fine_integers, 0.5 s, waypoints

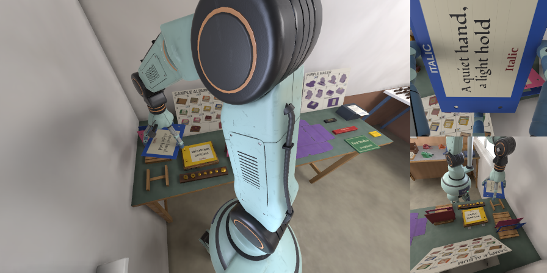R 426 12 272, 0 0 -100, 98 19 0, 142, tips 0 -89 142, 78 44 142, -75 44 143. Base. Head -43 50. Camera 27 157 731, 47 -45 -76, -69 -73 0
42621,1216,27208,-20030,-24175,-58,14210,0,-8855,14220,7752,4390,14200,-7543,4363,14326,0,0,0,-7571,8652

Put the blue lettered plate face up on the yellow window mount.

40777,-7532,25723,-6380,-30704,113,14210,100,-8397,14407,7225,4007,14528,-7259,4191,14427,51,0,0,-7549,8648
